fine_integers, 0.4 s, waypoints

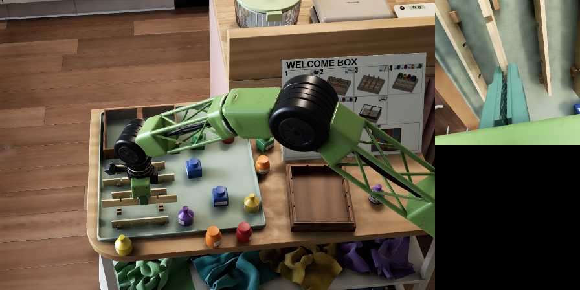R 1045 161 37, 0 0 -100, 57 -82 0, 3. Base. Camera 333 1046 1436, 33 -61 -72, -88 -48 0
104468,16081,3695,29975,9291,45,295,0,0,0

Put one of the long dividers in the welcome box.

99510,12817,9261,30826,6107,-8,0,2,1,0
